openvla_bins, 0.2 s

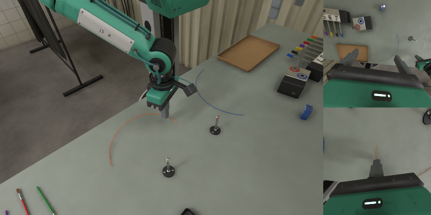R 11 20 657, 6 70 71, -48 64 -60, 0. L 337 -269 551, 6 69 72, -80 46 -37, 110. Base. Camera 1347, -6 -69 -72

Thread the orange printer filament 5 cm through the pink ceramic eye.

144 118 123 129 132 132 0 128 128 128 128 128 128 255 128 128 128
